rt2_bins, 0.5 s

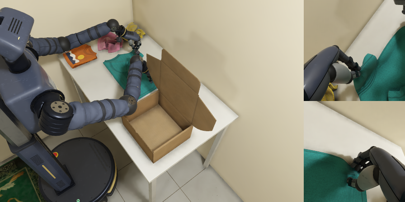R 659 -19 796, -1 -2 -100, 91 -40 0, 25, tips 14 27 125, 21 68 125, 4 66 125, -13 67 122, -28 70 110. L 683 222 866, 8 -3 -100, -91 41 -9, 0, tips 15 -41 125, 23 -52 126, 8 -51 126, -13 -47 121, -27 -49 109. Base. Camera 79 -804 1933, 34 48 -81, 81 -58 0

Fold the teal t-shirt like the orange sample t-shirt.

0 124 129 128 128 128 128 226 128 130 128 128 124 128 128 122 128 128 122 128 128 122 128 128 128 128 128 128 128 255 128 128 128 128 128 128 128 128 128 128 128 128 128 128 128 128 128 128
